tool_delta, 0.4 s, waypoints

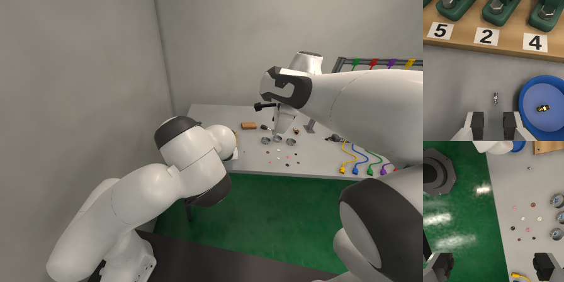R 270 388 577, -10 99 11, 26 -8 96, 80. L 45 684 702, -5 71 71, 100 0 7, 19. Camera 725, 0 64 77, 100 0 0

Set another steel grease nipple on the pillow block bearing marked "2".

R500500500 L498500502500500500500
